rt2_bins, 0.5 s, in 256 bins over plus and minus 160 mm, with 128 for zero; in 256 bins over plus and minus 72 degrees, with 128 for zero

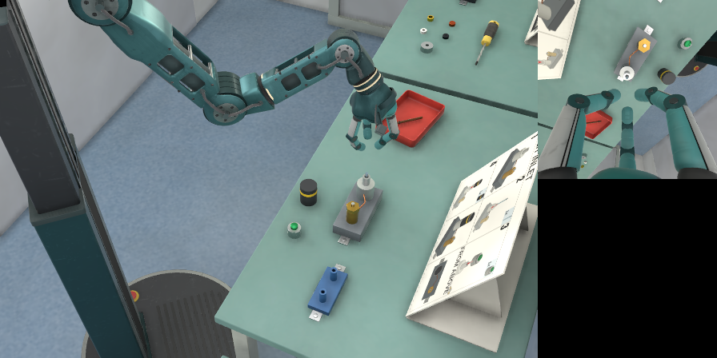R 560 -117 215, 0 0 -100, -73 69 0, 25, tips 0 -20 152, 18 11 152, -18 10 152. Base. Camera 85 -1066 1272, 16 65 -75, 95 -30 -5

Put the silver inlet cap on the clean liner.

0 78 119 104 133 132 120 178 128 120 128 134 132 128 120 132 128 128 128 128
